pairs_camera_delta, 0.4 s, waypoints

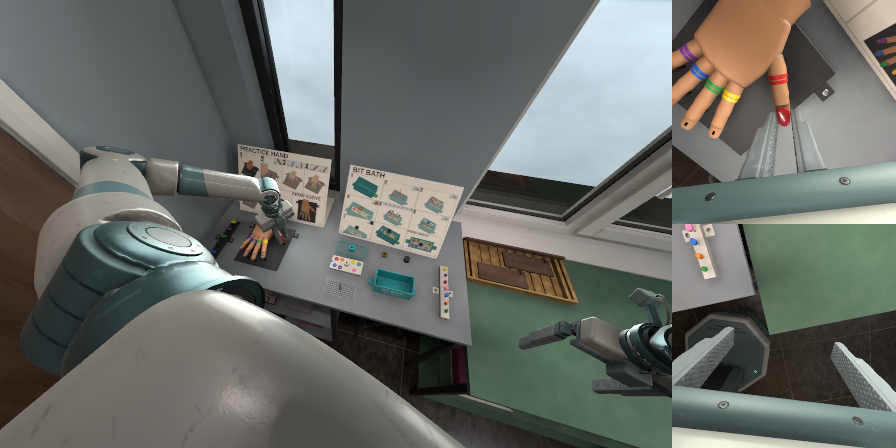R 488 303 488, 1 61 79, 82 45 -36, 128. L -216 58 907, 0 61 79, 76 -51 40, 19. Base. Head 35 52. Camera 816, 0 -61 -79

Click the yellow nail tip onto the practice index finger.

R: position x=+0 y=+0 z=+0 | L: position x=-32 y=-32 z=-16 rotation rx=+0.0 ry=-1.0 rz=-1.2 grip=+5 | base forward=+0 left=+0 turn_left=+0.0
